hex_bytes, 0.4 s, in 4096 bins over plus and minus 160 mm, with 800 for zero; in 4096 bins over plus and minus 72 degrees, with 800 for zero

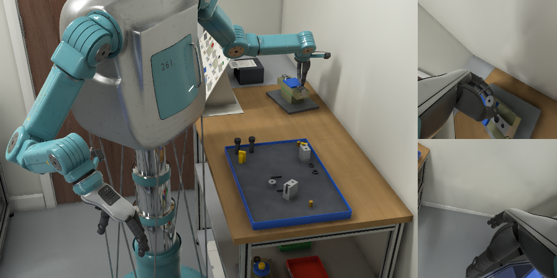R -196 795 892, 0 100 0, 86 0 -51, 96, tips 15 -12 123, 21 106 124, 4 106 125. L 366 928 1982, 1 100 -1, -1 -1 -100, 27, tips 16 -26 124, 24 -68 126, 7 -68 125. Base. Camera 1888, 0 52 85, 100 1 0

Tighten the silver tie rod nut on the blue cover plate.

8008008008008008000008008008008008008008008008007FD80A7F880480367BB6E800800800800800800800800800800800800
